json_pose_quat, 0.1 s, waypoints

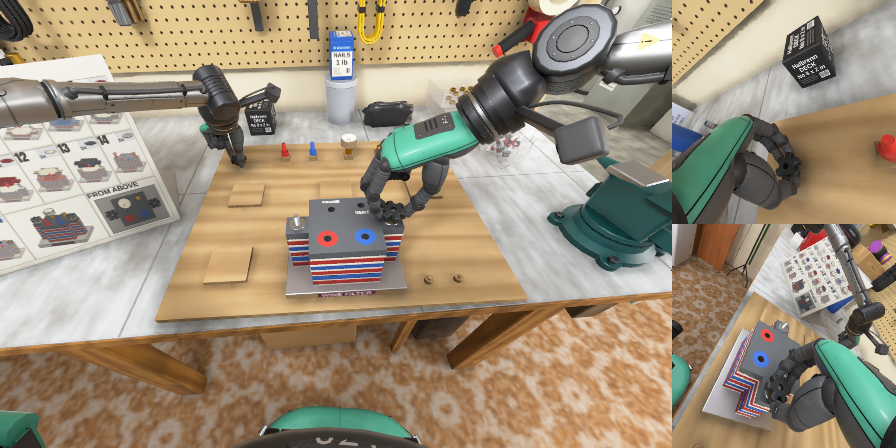R 377 -64 138, 1 8 -100, 6 99 8, 23, tips 13 27 124, 24 67 126, 5 64 125, -10 41 60, -21 40 55. L 643 275 31, 2 3 -100, -82 -57 -3, 26, tips 16 -27 124, 24 -69 125, 6 -69 125, -11 -43 56, -22 -42 51. Base. Head 3 44. Camera 116 3 394, 66 4 -75, 5 -100 -1
{"right": {"position": [0.377, -0.064, 0.138], "rotation": [0.005, 0.029, 0.999, 0.041], "gripper": 0.023, "thumb": [0.013, 0.027, 0.124], "index": [0.024, 0.067, 0.126], "middle": [0.005, 0.064, 0.125], "ring": [-0.010, 0.041, 0.060], "little": [-0.021, 0.040, 0.055]}, "left": {"position": [0.643, 0.275, 0.031], "rotation": [0.017, -0.886, 0.462, -0.003], "gripper": 0.026, "thumb": [0.016, -0.027, 0.124], "index": [0.024, -0.069, 0.125], "middle": [0.006, -0.069, 0.125], "ring": [-0.011, -0.043, 0.056], "little": [-0.022, -0.042, 0.051]}, "base": [0.000, 0.000, 0.000], "head": [0.054, 0.766]}

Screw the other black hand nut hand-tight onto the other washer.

{"right": {"position": [0.375, -0.062, 0.138], "rotation": [0.012, 0.176, 0.983, 0.044], "gripper": 0.027, "thumb": [0.013, 0.025, 0.124], "index": [0.024, 0.069, 0.125], "middle": [0.005, 0.065, 0.125], "ring": [-0.010, 0.041, 0.061]}, "left": {"position": [0.644, 0.276, 0.031], "rotation": [0.016, -0.884, 0.466, -0.005], "gripper": 0.011, "thumb": [0.018, -0.053, 0.115], "index": [0.022, -0.056, 0.121], "middle": [0.006, -0.056, 0.120], "ring": [-0.011, -0.043, 0.055], "little": [-0.021, -0.041, 0.052]}, "head": [0.053, 0.764]}
